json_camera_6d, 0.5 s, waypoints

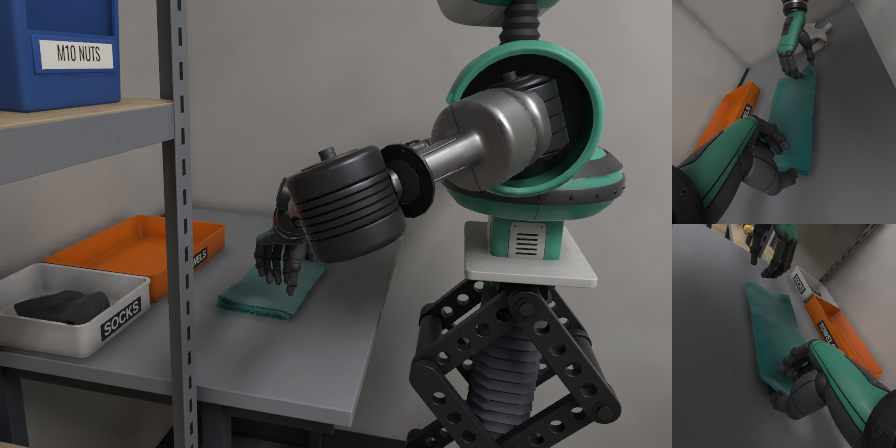R -40 71 1261, -11 96 25, -76 8 -64, 31, tips 15 24 124, 21 70 125, 4 69 125, -13 70 122, -28 72 109. L -90 107 1001, -8 94 33, 33 34 -88, 29, tips 15 -25 124, 21 -69 125, 4 -69 125, -13 -70 122, -27 -72 109. Base. Camera 470, 5 -96 -29
{"right": {"position": [-0.040, 0.071, 1.261], "rotation": [0.637, 0.266, -0.724, -0.763, 0.078, -0.642], "gripper": 0.031, "thumb": [0.015, 0.024, 0.124], "index": [0.021, 0.070, 0.125], "middle": [0.004, 0.069, 0.125], "ring": [-0.013, 0.070, 0.122], "little": [-0.028, 0.072, 0.109]}, "left": {"position": [-0.090, 0.107, 1.001], "rotation": [0.942, -0.037, 0.334, 0.326, 0.335, -0.884], "gripper": 0.029, "thumb": [0.015, -0.025, 0.124], "index": [0.021, -0.069, 0.125], "middle": [0.004, -0.069, 0.125], "ring": [-0.013, -0.070, 0.122], "little": [-0.027, -0.072, 0.109]}, "base": [0.000, 0.000, 0.000]}

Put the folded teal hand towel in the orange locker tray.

{"right": {"position": [-0.041, 0.039, 1.256], "rotation": [0.558, 0.280, -0.781, -0.819, 0.036, -0.573], "gripper": 0.030, "thumb": [0.015, 0.024, 0.124], "index": [0.021, 0.070, 0.125], "middle": [0.004, 0.070, 0.125], "ring": [-0.012, 0.069, 0.122], "little": [-0.028, 0.072, 0.109]}, "left": {"position": [-0.098, 0.097, 0.998], "rotation": [0.752, -0.143, 0.643, 0.644, 0.367, -0.672], "gripper": 0.029, "thumb": [0.015, -0.024, 0.124], "index": [0.021, -0.069, 0.125], "middle": [0.004, -0.069, 0.125], "ring": [-0.013, -0.070, 0.122], "little": [-0.027, -0.072, 0.109]}, "base": [0.000, 0.000, 0.000]}
